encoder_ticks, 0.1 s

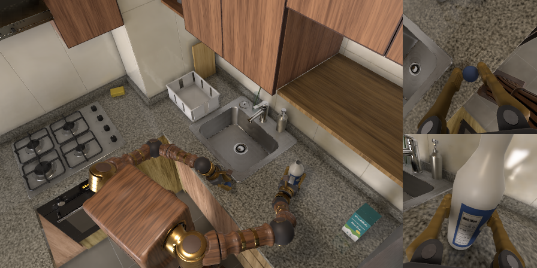R joints 84 41 47 74 -46 45 158, 689 -330 974, 98 12 -13, 12 -99 -1, 66. L joints 62 10 105 107 46 81 37, 427 -105 1013, 32 -40 -86, -78 -63 0, 31. Torso joints 505. Camera -112 -517 2272, 44 44 -78, 62 -78 -9
3000,2519,2580,2894,1523,2558,3843,66,2753,2165,3245,3263,2572,2972,2464,31,505

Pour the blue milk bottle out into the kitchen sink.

3040,2541,2576,2937,1544,2547,3813,57,2808,2251,3317,3364,2664,3034,2468,24,505
